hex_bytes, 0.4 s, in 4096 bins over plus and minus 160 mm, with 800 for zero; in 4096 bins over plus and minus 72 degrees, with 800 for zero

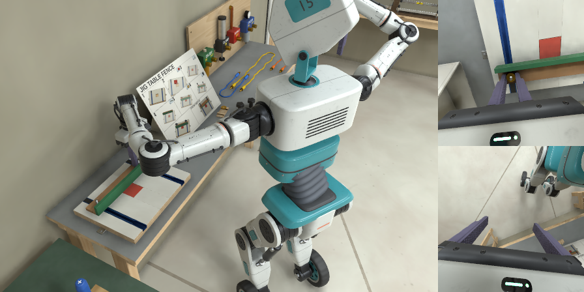R 464 672 1431, 0 100 -1, -88 0 -48, 128. L -314 917 1027, 0 100 0, -47 0 -88, 25. Base. Camera 965, 0 63 77, 100 0 0

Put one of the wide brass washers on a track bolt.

800800800800800800000800800800800800800B67800800800
